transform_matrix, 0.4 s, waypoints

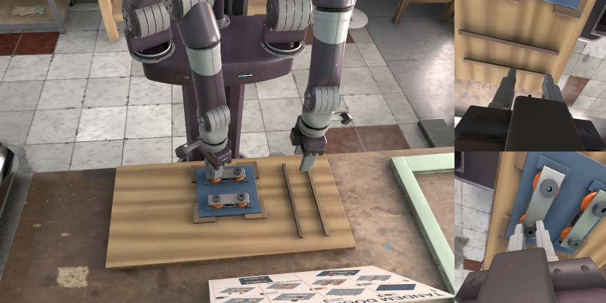R 355 -34 64, 0 0 -100, 86 51 0, 21. L 386 201 139, 0 1 -100, -100 -3 0, 45. Base. Camera 938 -75 899, -61 8 -79, 10 100 3
right matrix: -0.507 0.862 0.000 0.355 0.862 0.507 0.001 -0.034 0.001 0.001 -1.000 0.064; gripper: 0.021
left matrix: 0.032 -0.999 -0.003 0.386 -0.999 -0.032 0.005 0.201 -0.005 0.003 -1.000 0.139; gripper: 0.045
base: 0.000 0.000 0.000

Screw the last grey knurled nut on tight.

right matrix: 0.400 0.917 -0.007 0.355 0.917 -0.400 0.001 -0.033 -0.002 -0.006 -1.000 0.064; gripper: 0.013
left matrix: 0.032 -0.999 -0.002 0.386 -0.999 -0.032 0.005 0.201 -0.005 0.002 -1.000 0.139
